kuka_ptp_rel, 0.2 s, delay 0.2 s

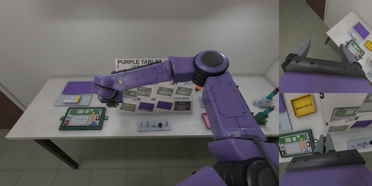R joints 108 30 72 104 49 98 70, 541 -105 116, 36 -18 -92, -42 -91 1, 9. L joints 153 88 66 121 45 116 5, 460 410 353, 62 16 -77, 24 -97 0, 94. Torso joints 684. Base. Head -26 46. Camera 123 -35 601, 63 -30 -72, -43 -90 0

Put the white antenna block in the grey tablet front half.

R: PTP_REL {A1 -3.93, A2 -5.91, A3 -0.31, A4 -8.48, A5 -0.41, A6 -2.45, A7 -0.35}
R: GRIP(7.6)
